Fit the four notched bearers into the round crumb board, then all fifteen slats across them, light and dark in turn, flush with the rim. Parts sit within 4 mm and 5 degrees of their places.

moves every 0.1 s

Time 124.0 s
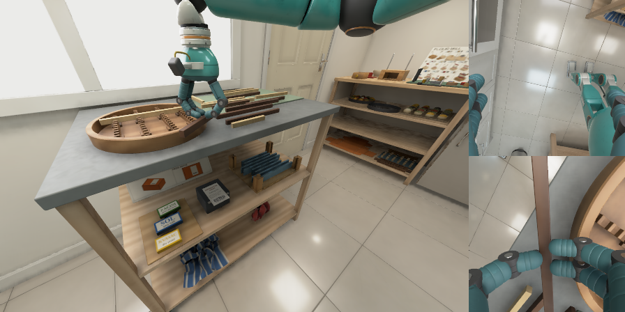C532 R478531348499600501407499537006t500487630i512510631m488510631e552481338 L394470191500600500569500572126t500575645i512426647m488426647e411446127 E454533

R447496501500533500500
R444501502500533500500
R453502502500529500500
R467503501501521500500
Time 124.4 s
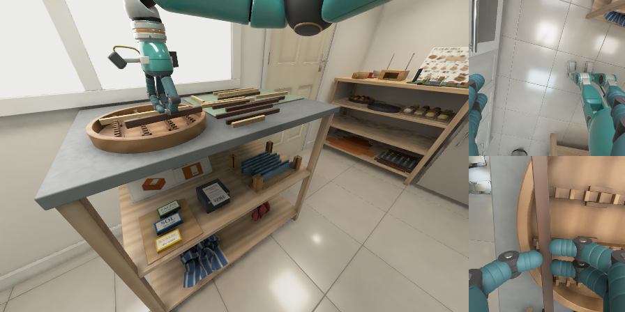C532 R456531348500600499434501575006t500487630i512510631m488510631e529481333 L394470191501600500569500572126t500575645i512426647m488426647e411446127 E454533

R481502501501512500500
R492501500
hold
hold
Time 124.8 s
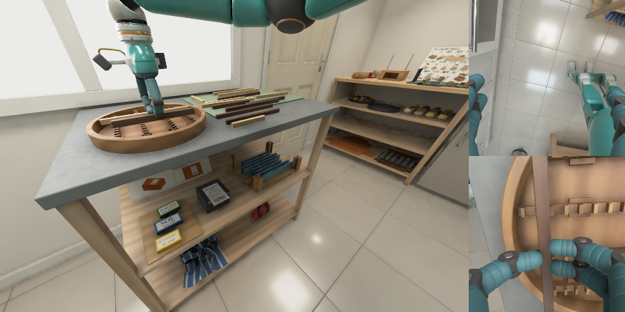C532 R451531348500600500443500582006t500487630i512510631m488510631e523480331 L394470191501600500569499572126t500575645i512426647m488426647e411446127 E454533

R500506501504500504500
R500512501507500506500
R501514500506500505500
R500512500505500504500
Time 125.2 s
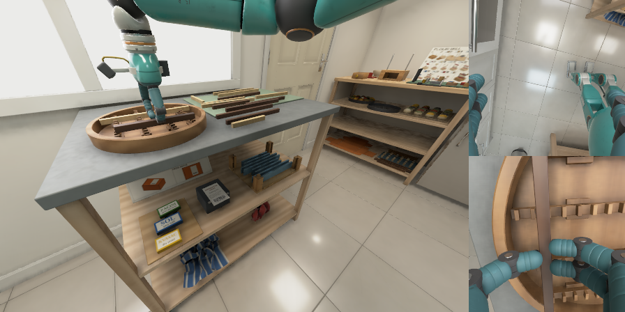C532 R450535348494600507443491582006t500487630i512510631m488510631e528483332 L394470191501600500569499572126t500575645i512426647m488426647e411446127 E454533

R500509500
R500506499
R501504498
R502502498499500499500
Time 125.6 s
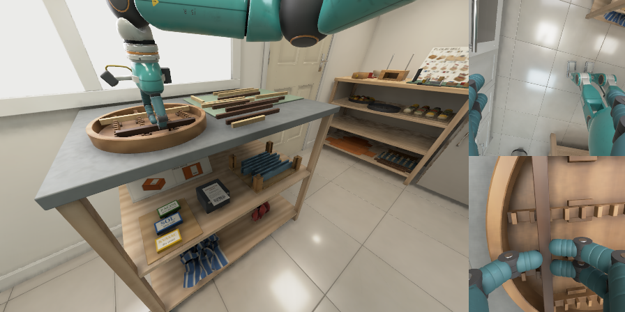C532 R451538348492599510443488581006t500487630i512510631m488510631e529485332 L394470191501600500569499572126t500575645i512426647m488426647e411446127 E454533

R500501500494500496500
R498502502490500493500
R498503502493500495500
R499503500
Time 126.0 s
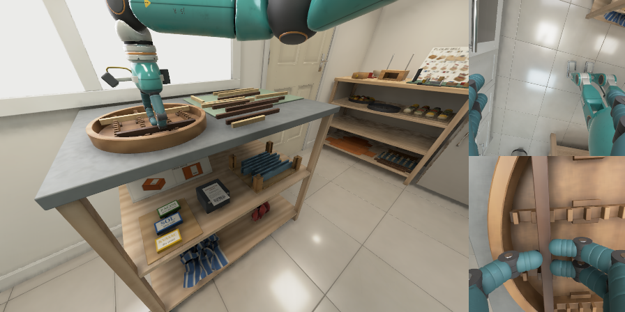C532 R451539348499600500443500582006t500487630i512510631m488510631e524484331 L394470191501600500569499572126t500575645i512426647m488426647e411446127 E454533

hold
hold
hold
hold
Rt500503498i500498499m500497498
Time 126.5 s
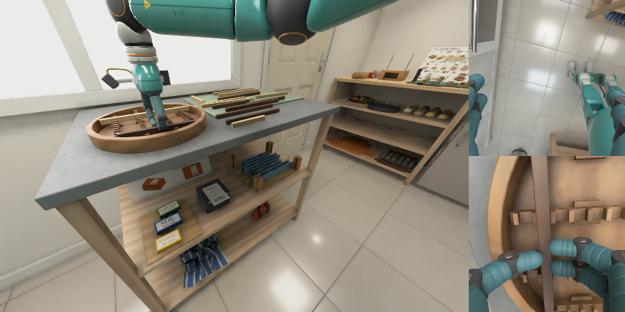C532 R451540348499600500443500582006t500487630i512510631m488510631e524484330 L394470191501600500569499572126t500575645i512426647m488426647e411446127 E454533

R500499501t500500501i500499500m500499500
R500497501t500498500i500502500m500502500
R500495500t500497500i500503500m500503500
R501490500500502500500t500495499i500507500m500507500
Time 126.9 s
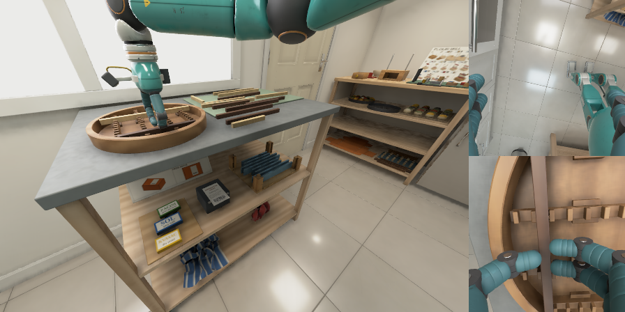C532 R451539348499600500443500582009t500485630i512511631m488511631e524484331 L394470191501600500569499572126t500575645i512426647m488426647e411446127 E454533

R503484501500506500500
R507480504500516500500t500498500
R512480507500527500500
R517484509500532500500e514499506
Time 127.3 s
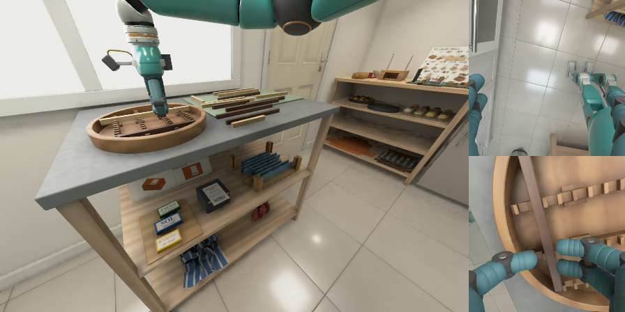C532 R453531350499600500463499593018t500482630i512517631m488517631e527481332 L394470191501600500569499572126t500575645i512426647m488426647e411446127 E454533

R521489510499533500500
R523494511499534500500
R524495512500534500500
R524498512500533499500
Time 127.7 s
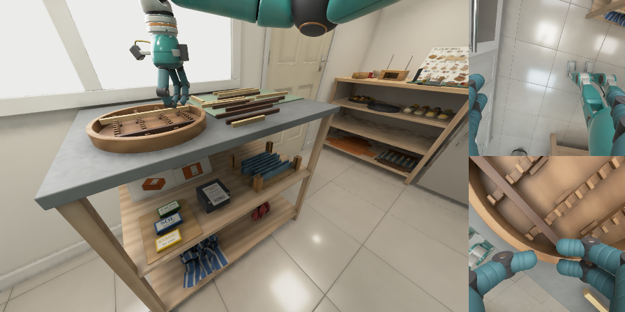C532 R463527354498600500513500599018t500482630i512517631m488517631e535481335 L394470191501600500569499572126t500575645i512426647m488426647e411446127 E454533

R524499512500533499500
R524500512500533500500
R524500513500534500500
R524500512500534500500
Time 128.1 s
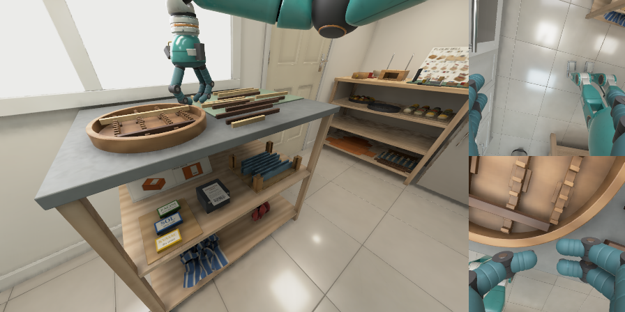C532 R473527360499600501559500581018t500482630i512517631m488517631e544481337 L394470191501600500569499572126t500575645i512426647m488426647e411446127 E454533

R524500512500533500500e519504501
R524500512500533500500
R524501512499533500500
R524502512499533500500
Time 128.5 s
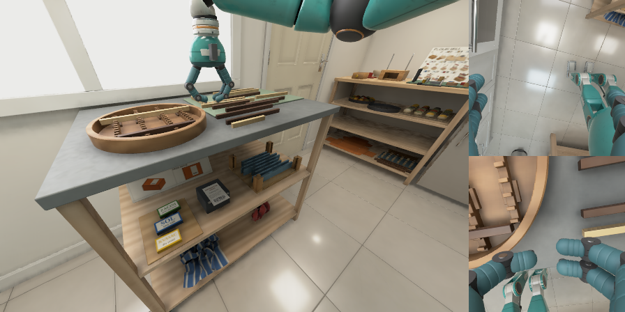C532 R484527365499600500591501543018t500482630i512517631m488517631e553483338 L394470191501600500569499572126t500575645i512426647m488426647e411446127 E454533

R523502512500534499500
R523502512500534499500
R524503512500533500500
R524505512500533500500
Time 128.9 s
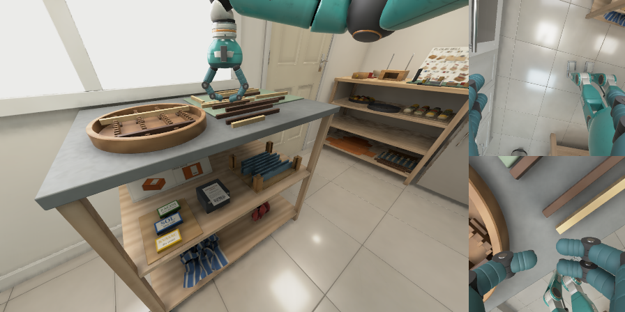C532 R493528370500600500600500499018t500482630i512517631m488517631e561483338 L394470191501600500569499572126t500575645i512426647m488426647e411446127 E454533

R523506512500533500500
R523507512500533500500
R523508512500533500500e514506497
R522510511500533500500
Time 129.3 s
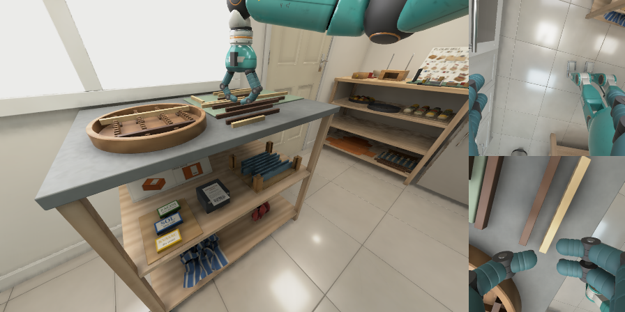C532 R504531376499600500584501446018t500482630i512517631m488517631e568484337 L394470191501600500569499572126t500575645i512426647m488426647e411446127 E454533

R520512510500531500500
R515509508500525499500
R510506505500516499500
R505503503500508500500
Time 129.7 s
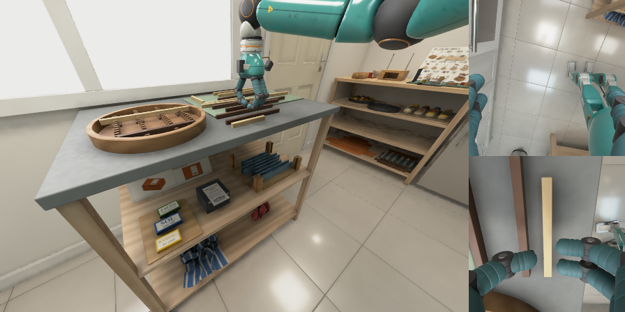C532 R511535380500600500559500419018t500482630i512517631m488517631e571486336 L394470191501600500569499572126t500575645i512426647m488426647e411446127 E454533

R502501501
hold
hold
R500509499
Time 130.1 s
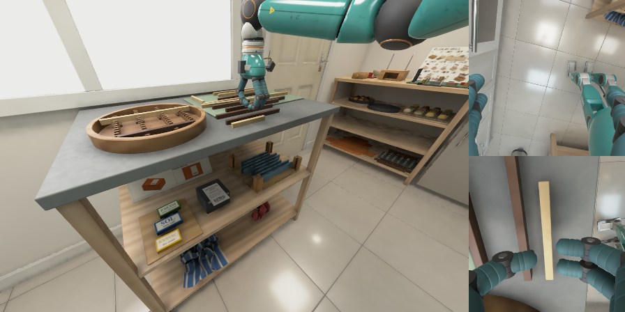C532 R512536380499600500557501418018t500482630i512517631m488517631e572486336 L394470191501600500569499572126t500575645i512426647m488426647e411446127 E454533

R500517499
R500521499
R500519500
R500515500
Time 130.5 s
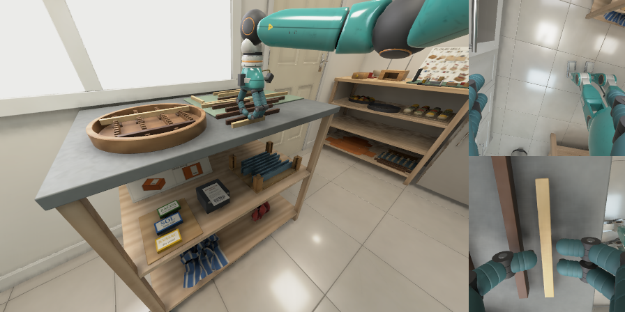C532 R512544380500600500557500418018t500482630i512517631m488517631e572489335 L394470191501600500569499572126t500575645i512426647m488426647e411446127 E454533

R500510500
hold
hold
hold
Rt500506500i500495500m500495500
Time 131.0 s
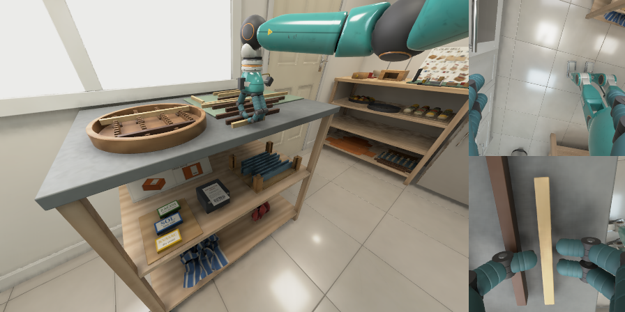C532 R512546380500600500557500418018t500482630i512517631m488517631e572490335 L394470191501600500569499572126t500575645i512426647m488426647e411446127 E454533

Rt500507500
Ri500494500m500494500
R500500500t500504499i500494499m500494499
Rt500503500i500494500m500494500
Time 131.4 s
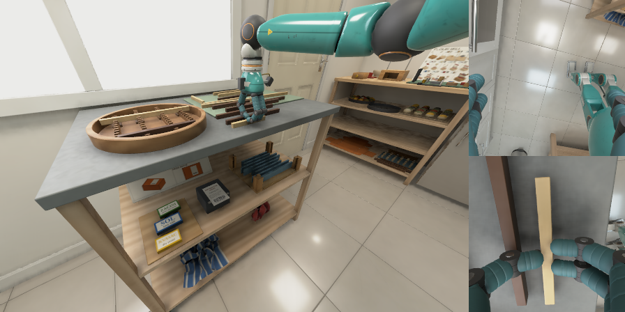C532 R512546380500600500557500418006t500488630i512511631m488511631e572490335 L394470191501600500569499572126t500575645i512426647m488426647e411446127 E454533

Rt500499499i500499499m500499499
R500501500t500502497i500498498m500498498
Rt500504496i500497497m500497497
hold
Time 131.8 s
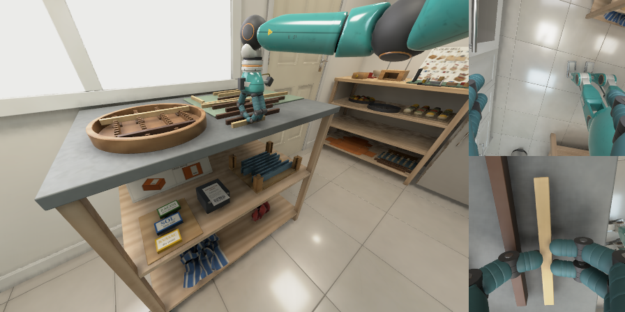C532 R512546380500600500557500418006t500487629i512511631m488511631e572490335 L394470191501600500569499572126t500575645i512426647m488426647e411446127 E454533

R500498500t500505497i500496498m500495498
R500495500
R500490500
R499483499
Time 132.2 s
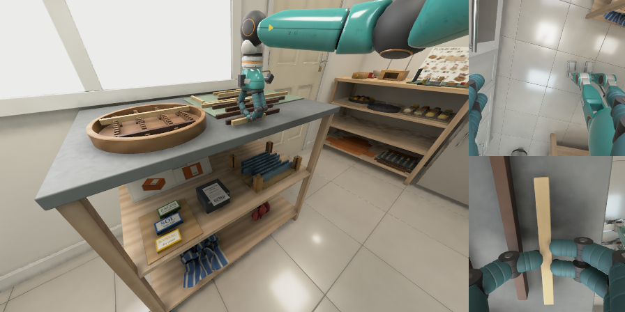C532 R512543380500600500557501418006t500487629i512511631m488510631e572489335 L394470191501600500569499572126t500575645i512426647m488426647e411446127 E454533

R494469496
R486459492
R472465484
R460480476e475493506
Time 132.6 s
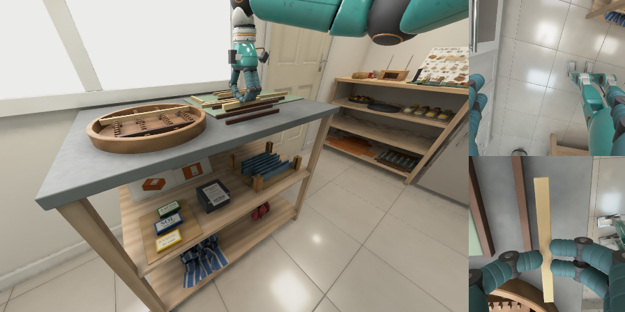C532 R505529376499600501557501418006t500487629i512511631m488510631e568484337 L394470191500600500569499572126t500575645i512426647m488426647e411446127 E454533

R453492472e469497504
R452497471e467497503
R452498472e465496501
R452502471e462501499
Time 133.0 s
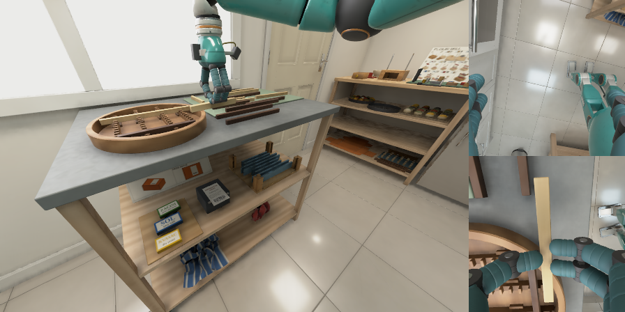C532 R482527362500600500557500418006t500487629i512511631m488510631e554482338 L394470191501600500569500572126t500575645i512426647m488426647e410446127 E454533

R451502471
R452504471
R453506472
R456508474
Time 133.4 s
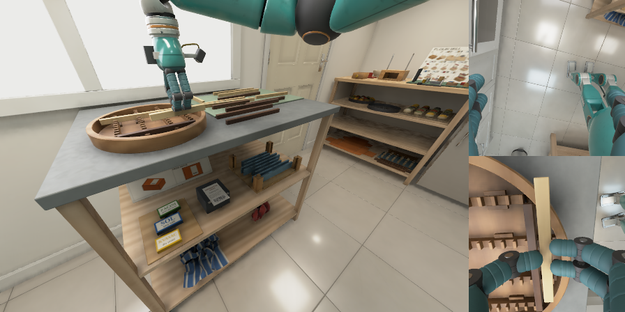C532 R462529349500600500557500418006t500487629i512511631m488510631e536484335 L394470191501600500569500572126t500575645i512426647m488426647e411446127 E454533

R466508480
R478506487
R489503494
hold
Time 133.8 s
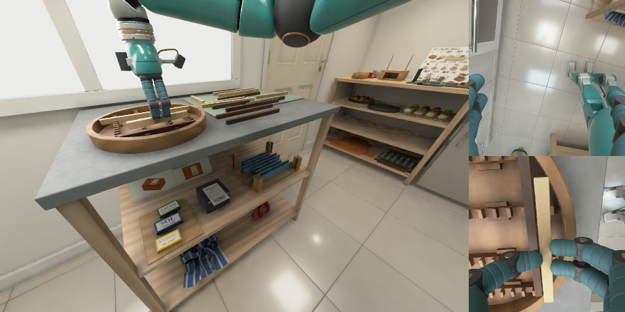C532 R453531344500600500557500418006t500487629i512511631m488510631e526485331 L394470191501600500569499572126t500575645i512426647m488426647e411446127 E454533

hold
hold
hold
R501506500503499504500
R501512500506499508500
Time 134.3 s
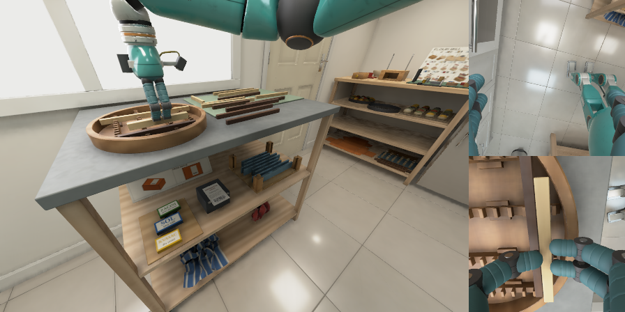C532 R454533344496600503558505419006t500487629i512511631m488510631e528486332 L394470191501600500569499572126t500575645i512426647m488426647e411446127 E454533

R502514500505500507500
R501511500504500504500
R500509499
R500507499
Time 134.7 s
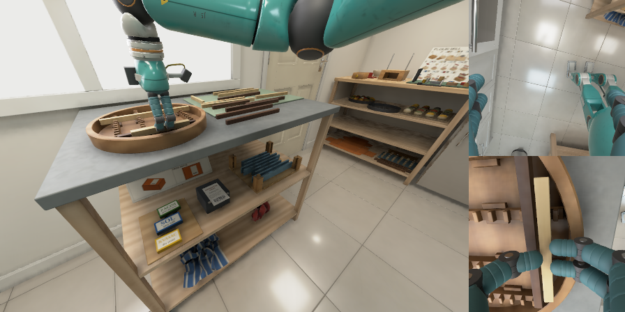C532 R454538344490599508557512419006t500487629i512511631m488510631e533490333 L394470191501600500569499572126t500575645i512426647m488426647e411446127 E454533

R500504498
R501502498499500500500
R501501500495500496500
R499501502491500493500
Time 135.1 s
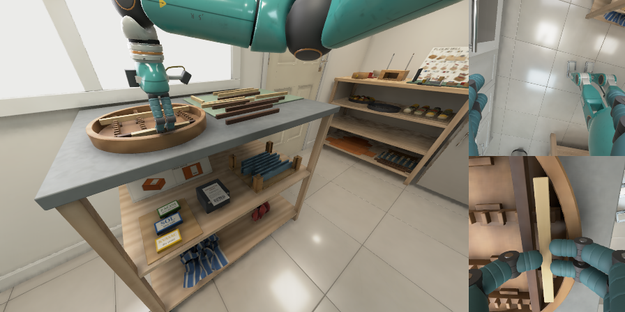C532 R454539344494600503558506419006t500487629i512510631m488510631e532490332 L394470191501600500569499572126t500575645i512426647m488426647e411446127 E454533

R498501501492500495500
R499501501
hold
hold
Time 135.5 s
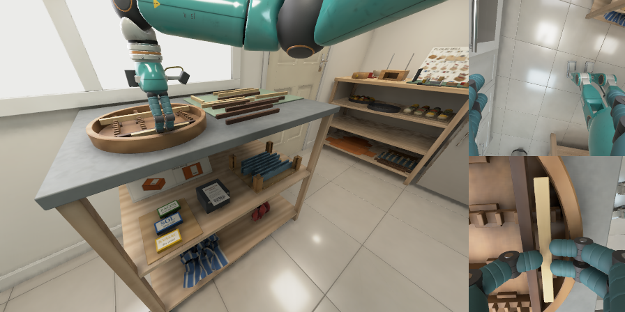C532 R454539344497600498558500418006t500487629i512510631m488510631e528489331 L394470191501600500569499572126t500575645i512426647m488426647e411446127 E454533

R500500500
hold
Rt500504498i500497499m500496498
Rt500501499i500499499m500499499
R500499500t500499500i500501500m500501500
R500497500t500498500i500502500m500502500
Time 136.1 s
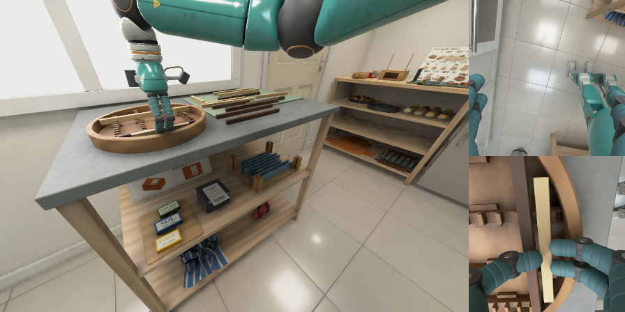C532 R454539344497600498558500418006t500487629i512511631m488510631e528489331 L394470191501600500569499572126t500575645i512426647m488426647e411446127 E454533

R501494500t500496500i500504500m500504500
R502487501t500496500i500506500m500506500
R506480504t500497500
R518475515i500503500
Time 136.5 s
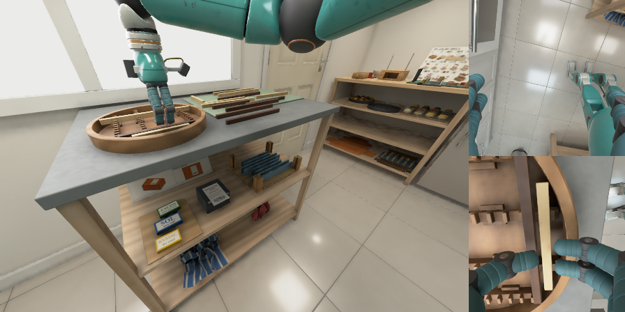C532 R455533345497600498558500418016t500483630i512516631m488516631e530486332 L394470191501600500569499572126t500575645i512426647m488426647e411446127 E454533

R533476526500500499500i500501500
R543484533
R548494536501500499500
R549499537
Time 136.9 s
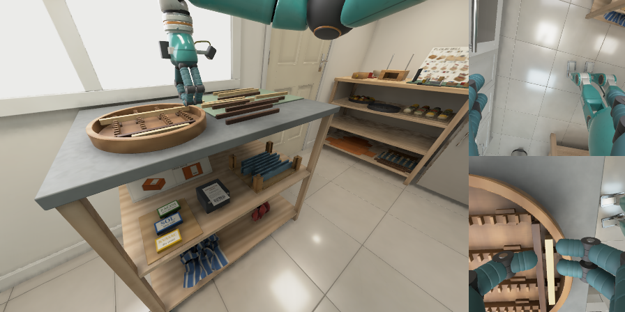C532 R472526358498600499558501418017t500482630i512517631m488517631e543482337 L394470191501600500569499572126t500575645i512426647m488426647e411446127 E454533

R549500538e535497504
R549500538
R549501538500500499500
R548503537
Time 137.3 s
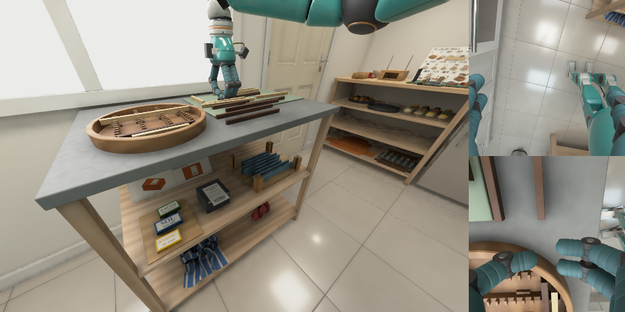C532 R493527375498600499558500418017t500482630i512517631m488517631e558480338 L394470191501600500569499572126t500575645i512426647m488426647e411446127 E454533

R548507537501500499500
R546513536
R543518534
R532517525
